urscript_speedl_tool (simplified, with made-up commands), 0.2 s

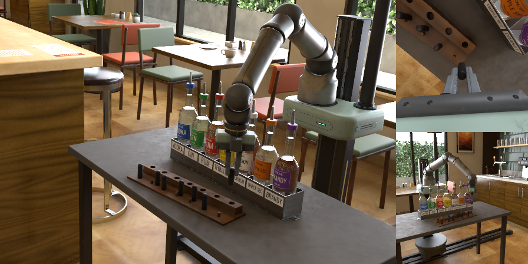R 137 596 1417, 0 100 0, 100 0 1, 16. Base. Camera 749, 2 32 95, 100 -6 0

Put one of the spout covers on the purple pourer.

speedl(in_tool([0.033, 0.095, -0.221, 0.00, 0.00, 0.00]), a=5)
rq_move(254)
set_base([0.000, 0.000, 0.00])
